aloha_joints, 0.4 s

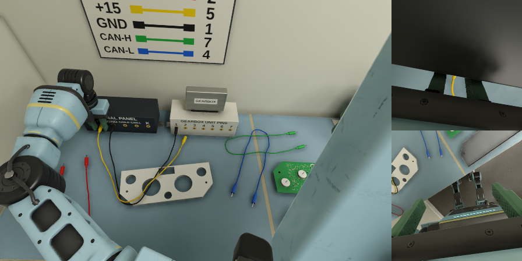R joints 164 3 -76 71 -50 115 -97, 364 28 439, 0 0 -100, 0 -100 0, 110. L joints 105 80 -70 62 86 -92 3, 446 694 52, 1 -1 -100, 35 -94 1, 28. Torso joints 354. Base. Camera 118 225 662, 58 18 -79, 36 -93 5
[1.831, 1.388, -1.229, 1.090, 1.503, -1.604, 0.045, 0.25, 2.869, 0.045, -1.323, 1.241, -0.873, 2.003, -1.686, 1.00, 0.354, 0.000, 0.000, 0.000]

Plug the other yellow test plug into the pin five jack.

[1.881, 1.391, -1.189, 1.142, 1.476, -1.692, 0.081, 0.25, 2.869, 0.045, -1.323, 1.241, -0.873, 2.003, -1.686, 1.00, 0.354, 0.000, 0.000, 0.000]
